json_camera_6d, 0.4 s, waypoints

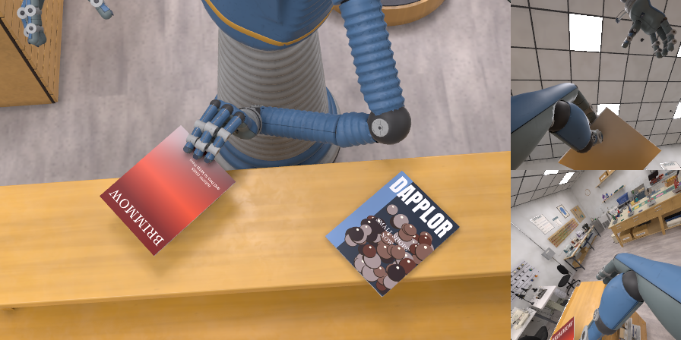R -439 -346 1718, 31 95 8, -95 30 12, 154, tips 26 -17 196, 37 167 198, 7 168 200, -22 168 194. L -154 -50 1839, -53 68 -51, -8 56 82, 0, tips 27 -61 197, 36 -87 201, 7 -85 199, -22 -85 193. Camera 1778, -5 -38 -92
{"right": {"position": [-0.439, -0.346, 1.718], "rotation": [-0.093, 0.109, -0.990, -0.946, 0.301, 0.122], "gripper": 0.154, "thumb": [0.026, -0.017, 0.196], "index": [0.037, 0.167, 0.198], "middle": [0.007, 0.168, 0.200], "ring": [-0.022, 0.168, 0.194]}, "left": {"position": [-0.154, -0.050, 1.839], "rotation": [-0.843, -0.479, 0.245, -0.079, 0.561, 0.824], "gripper": 0.000, "thumb": [0.027, -0.061, 0.197], "index": [0.036, -0.087, 0.201], "middle": [0.007, -0.085, 0.199], "ring": [-0.022, -0.085, 0.193]}}

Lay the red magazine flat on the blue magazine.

{"right": {"position": [-0.440, -0.345, 1.718], "rotation": [-0.094, 0.109, -0.990, -0.947, 0.298, 0.123], "gripper": 0.154, "thumb": [0.026, -0.017, 0.196], "index": [0.037, 0.167, 0.199], "middle": [0.007, 0.168, 0.200], "ring": [-0.022, 0.168, 0.194]}, "left": {"position": [0.003, -0.037, 1.800], "rotation": [-0.842, -0.485, 0.236, -0.102, 0.573, 0.813], "gripper": 0.000, "thumb": [0.030, -0.089, 0.186], "index": [0.036, -0.066, 0.192], "middle": [0.008, -0.077, 0.195], "ring": [-0.021, -0.082, 0.192]}}
